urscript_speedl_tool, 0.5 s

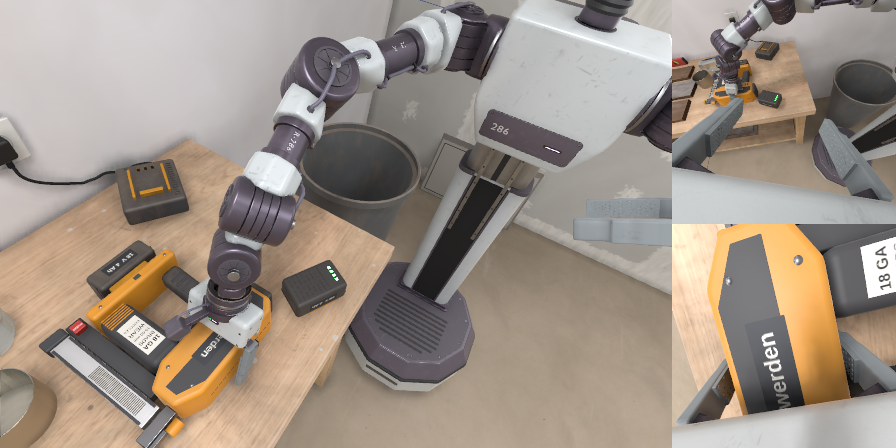R -127 624 224, -17 94 -30, -87 0 50, 99. L 334 262 275, -69 56 46, 69 32 65, 104. Camera 1526, 10 75 66, 99 -13 0

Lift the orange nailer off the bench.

speedl(in_tool([0.000, 0.002, 0.000, 0.00, -0.01, 0.00]), a=5) # right
rq_move(69) # right
speedl(in_tool([0.000, -0.001, 0.001, 0.00, 0.00, 0.00]), a=5) # left
rq_move(0) # left
